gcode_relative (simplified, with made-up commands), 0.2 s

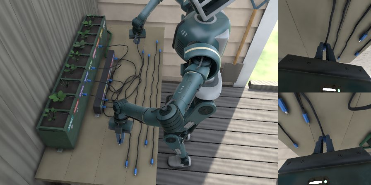R 403 -354 875, 7 -30 -95, 98 18 2, 11. L 391 435 871, 3 31 -95, -99 14 1, 11. Base. Camera 214 1028 1961, 8 -64 -76, -99 -12 -1

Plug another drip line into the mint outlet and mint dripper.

T1 G91 G1 X-0.1 Y44.2 Z7.6 A0.0 B-1.2 C8.5 S0.4
T2 G91 G1 X13.0 Y-0.7 Z16.2 A0.3 B0.9 C-8.5 S0.4
